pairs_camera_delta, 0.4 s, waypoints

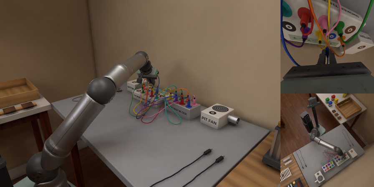R 72 -69 1174, 30 49 82, -90 -13 41, 11. Base. Camera 469, -3 -93 -37

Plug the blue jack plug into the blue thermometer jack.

position x=-25 y=+11 z=-10 rotation rx=-3.7 ry=-0.5 rz=+1.4 grip=-11 | base forward=+0 left=+0 turn_left=+0.0
